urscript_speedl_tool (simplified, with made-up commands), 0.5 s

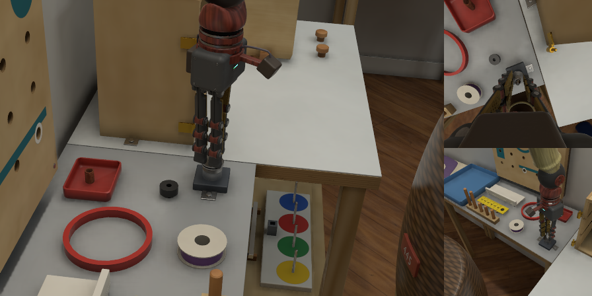R 19 562 862, 0 100 0, 42 0 91, 26. Camera 629, 3 55 84, 100 -6 0

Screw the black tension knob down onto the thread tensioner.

speedl(in_tool([0.028, -0.040, -0.084, 0.00, 0.00, 0.00]), a=5)
rq_move(170)
